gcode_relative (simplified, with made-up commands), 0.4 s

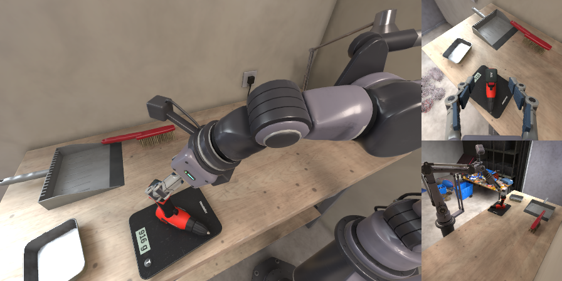R 288 420 231, 53 40 -75, 61 -79 0, 72. Camera 74 440 494, 66 -35 -66, -47 -88 0

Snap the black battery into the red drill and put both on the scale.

M2
